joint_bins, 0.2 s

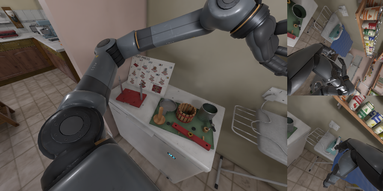R joints 6 76 32 124 79 -97 28, 466 -414 364, 0 0 -100, 100 0 0, 96, tips 17 -13 122, 29 106 123, 6 107 125, -18 107 121. L joints 87 63 -57 98 -48 45 -61, 507 -87 542, -10 -98 18, -46 20 86, 96, tips 17 13 122, 29 -106 123, 6 -107 125, -18 -107 121. Torso joints 684. Base. Head 42 43. Camera 112 55 593, 54 48 -69, 67 -75 0

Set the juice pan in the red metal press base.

129 128 128 128 129 128 128 255 128 128 128 128 128 128 128 128 128 128 128 128 115 133 124 131 175 79 185 255 128 128 128 128 128 128 128 128 128 128 128 128 127 128 128 128 128 128
